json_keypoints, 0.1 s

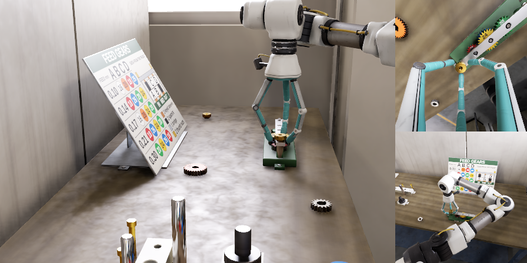R 339 -393 968, 0 0 -100, -89 46 0, 39, tips 0 -26 199, 23 13 199, -22 13 199. Base. Camera 1200 429 1324, -57 -77 -28, -80 60 -1
{"arm": {"points": [338.8, -393.2, 1087.5, 365.6, -406.4, 967.6, 313.0, -379.1, 967.5], "thumb": [0.0, -26.4, 199.1], "index": [22.6, 13.3, 199.2], "middle": [-22.0, 13.1, 199.0]}, "base": [0.0, 0.0, 0.000]}

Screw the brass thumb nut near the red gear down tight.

{"arm": {"points": [338.7, -393.3, 1087.5, 362.1, -404.6, 967.6, 316.4, -380.9, 967.5], "thumb": [0.0, -22.5, 199.1], "index": [18.6, 11.1, 199.2], "middle": [-19.0, 11.1, 199.0]}, "base": [-0.1, 0.0, 0.000]}
